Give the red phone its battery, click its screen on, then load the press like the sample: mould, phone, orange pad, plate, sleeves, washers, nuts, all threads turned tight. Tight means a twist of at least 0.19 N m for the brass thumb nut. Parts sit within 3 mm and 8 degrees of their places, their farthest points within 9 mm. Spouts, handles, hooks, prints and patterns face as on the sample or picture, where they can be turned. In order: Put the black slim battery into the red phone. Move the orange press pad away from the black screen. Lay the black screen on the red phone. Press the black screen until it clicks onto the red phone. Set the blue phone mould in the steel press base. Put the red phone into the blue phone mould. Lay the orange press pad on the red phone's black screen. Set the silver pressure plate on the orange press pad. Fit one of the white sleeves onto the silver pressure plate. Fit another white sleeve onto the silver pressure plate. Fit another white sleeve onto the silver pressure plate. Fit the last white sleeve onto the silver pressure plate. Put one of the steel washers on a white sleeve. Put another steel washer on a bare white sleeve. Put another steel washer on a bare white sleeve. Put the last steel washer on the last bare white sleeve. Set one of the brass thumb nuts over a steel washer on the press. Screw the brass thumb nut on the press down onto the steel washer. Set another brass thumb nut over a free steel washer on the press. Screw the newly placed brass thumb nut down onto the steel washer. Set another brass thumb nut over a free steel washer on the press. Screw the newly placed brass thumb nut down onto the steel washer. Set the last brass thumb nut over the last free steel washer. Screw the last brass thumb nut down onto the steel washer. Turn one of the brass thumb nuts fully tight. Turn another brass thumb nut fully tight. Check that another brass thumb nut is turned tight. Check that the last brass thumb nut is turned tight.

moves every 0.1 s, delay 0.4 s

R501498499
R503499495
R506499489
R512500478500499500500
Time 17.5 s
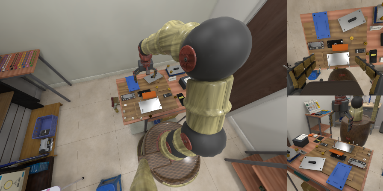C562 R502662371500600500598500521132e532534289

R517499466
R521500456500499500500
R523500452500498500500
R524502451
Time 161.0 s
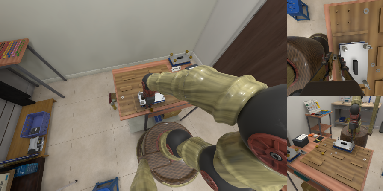C562 R509670322498600499479500598015e545531253

R527490516
R518493510
R509496504
hold
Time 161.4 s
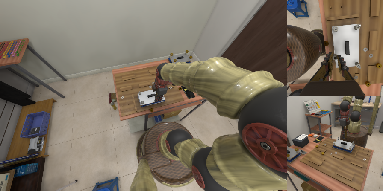C562 R525664333499600499479500598015e544530253

R501499500
hold
hold
hold
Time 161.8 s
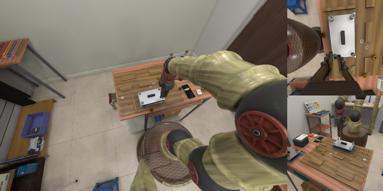C562 R533661338500600500479500598015e543530254

hold
hold
hold
R502499500
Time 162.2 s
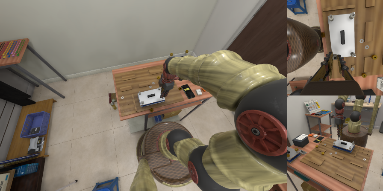C562 R533661338500600500479500598015e543530255

R504499500
R507500501
R509500501
R508501501
R505501500
R503501499
R501501499
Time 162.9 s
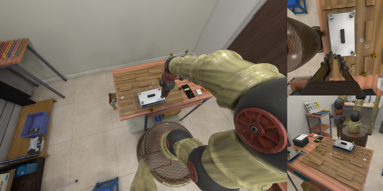C562 R535661339500600500479500598015e543530255

R501502499
R501502500
hold
hold
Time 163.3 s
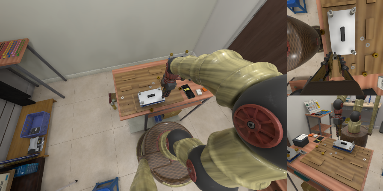C562 R537662339500600500479500598015e543530256

hold
R501504499
R501509499
R501510499
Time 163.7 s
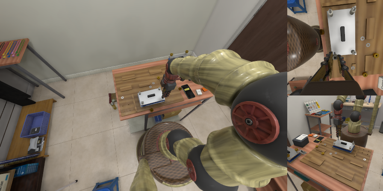C562 R537663339500600500479500598015e543530257

R500507499
R500503499
hold
R501502499
hold
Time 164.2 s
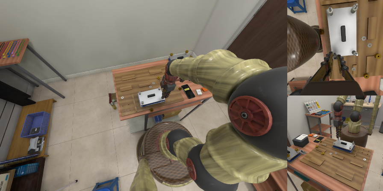C562 R537666339500600500479500598015e543531259

hold
R500500498
R500498498
hold
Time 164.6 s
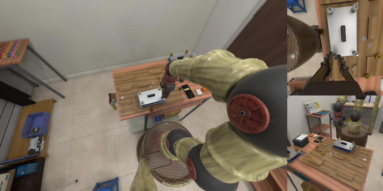C562 R537667340500600500479500598015e543531260

R501499499
R501501499
R501501499
hold
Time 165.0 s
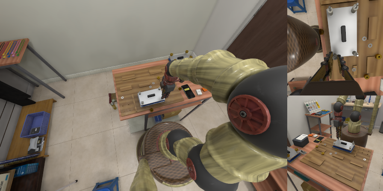C562 R537667339500600500479500598015e543531259

hold
hold
R501503499
R501507499
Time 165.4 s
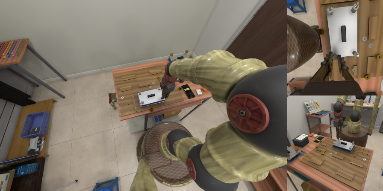C562 R537667339500600500479500598015e543531259

R501508499
R500506499500500500510
R500503499
hold
R501499499
hold
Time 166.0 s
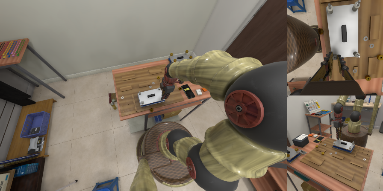C562 R537670339500600500479500598015e543531261

hold
hold
hold
R501491500
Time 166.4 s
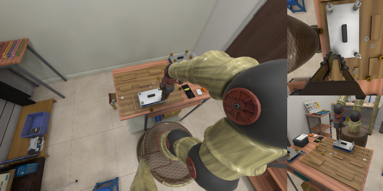C562 R537671339500600500479500598019e543531262

R501483500500501500474
R502475500500503500500
R503475501500508501500
R507484506500520501500
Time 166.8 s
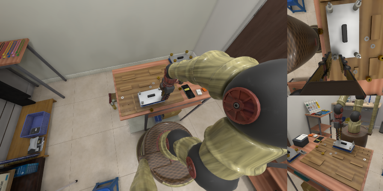C562 R537671339500600500479500598026e543531262

R511496510500531502500
R513503512500537502500
R513504512500538502500
R512504511501537502500
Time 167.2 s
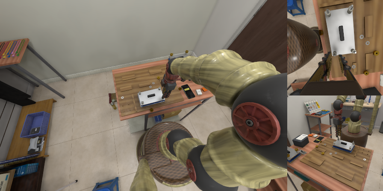C562 R537662340499600501487499599025e543530257

R512504511501536501500
R512503511501536501500
R512503511502536501500
R512503511502536501500
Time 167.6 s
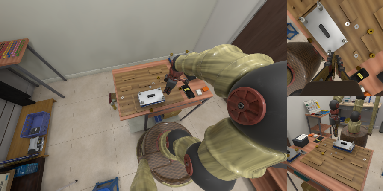C562 R542663345497600501539500592000e543530260

R512503511502535501500
R512503511502535501500
R512504511502536500500
R512503511502536500500
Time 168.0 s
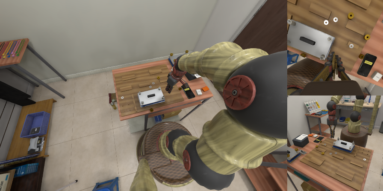C562 R547665350496600505580500561000e544531265

R512503511503536500500
R512503511503536499500
R512504510502536499500
R512503511502536499500
